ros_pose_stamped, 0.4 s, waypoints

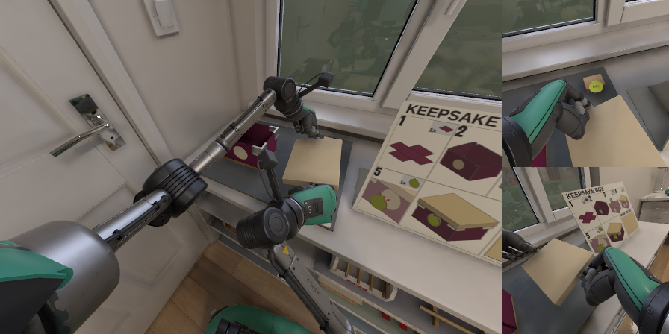R 457 -22 110, 74 9 -67, 24 -96 13, 0, tips 21 44 80, 17 48 125, 6 43 75, -10 40 66, -22 39 59. L 657 -27 114, -22 -45 -87, -97 16 17, 0, tips 21 -44 80, 23 -50 126, 6 -43 75, -10 -40 66, -22 -39 60. Base. Camera 178 26 457, 65 24 -72, 28 -96 -6
right_pose: {position: {x: 0.4569, y: -0.0224, z: 0.1096}, orientation: {x: 0.903, y: 0.139, z: 0.406, w: 0.011}}
right_gripper: {position: 0.0000}
right_thumb: {thumb_x: 0.0213, thumb_y: 0.0441, thumb_z: 0.0804}
right_index: {index_x: 0.0171, index_y: 0.0481, index_z: 0.1246}
right_middle: {middle_x: 0.0062, middle_y: 0.0434, middle_z: 0.0745}
right_ring: {ring_x: -0.0100, ring_y: 0.0399, ring_z: 0.0659}
right_little: {little_x: -0.0221, little_y: 0.0386, little_z: 0.0595}
left_pose: {position: {x: 0.6568, y: -0.0272, z: 0.1137}, orientation: {x: 0.642, y: -0.722, z: 0.096, w: 0.241}}
left_gripper: {position: 0.0000}
left_thumb: {thumb_x: 0.0212, thumb_y: -0.0439, thumb_z: 0.0803}
left_index: {index_x: 0.0231, index_y: -0.0504, index_z: 0.1258}
left_middle: {middle_x: 0.0058, middle_y: -0.0434, middle_z: 0.0746}
left_ring: {ring_x: -0.0102, ring_y: -0.0400, ring_z: 0.0660}
left_little: {little_x: -0.0222, little_y: -0.0386, little_z: 0.0598}
base: {forward: 0.0000, left: 0.0000, turn_left: 0.000}

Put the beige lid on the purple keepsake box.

right_pose: {position: {x: 0.4804, y: -0.0050, z: 0.1485}, orientation: {x: 0.879, y: 0.242, z: 0.409, w: -0.035}}
right_thumb: {thumb_x: 0.0212, thumb_y: 0.0442, thumb_z: 0.0804}
right_index: {index_x: 0.0155, index_y: 0.0558, index_z: 0.1269}
right_middle: {middle_x: 0.0063, middle_y: 0.0437, middle_z: 0.0748}
right_ring: {ring_x: -0.0100, ring_y: 0.0399, ring_z: 0.0658}
right_little: {little_x: -0.0217, little_y: 0.0387, little_z: 0.0602}
left_pose: {position: {x: 0.6674, y: 0.0418, z: 0.1506}, orientation: {x: 0.716, y: -0.649, z: 0.118, w: 0.229}}
left_thumb: {thumb_x: 0.0219, thumb_y: -0.0441, thumb_z: 0.0806}
left_index: {index_x: 0.0200, index_y: -0.0333, index_z: 0.1188}
left_middle: {middle_x: 0.0057, middle_y: -0.0432, middle_z: 0.0747}
left_ring: {ring_x: -0.0102, ring_y: -0.0400, ring_z: 0.0666}
left_little: {little_x: -0.0218, little_y: -0.0386, little_z: 0.0601}
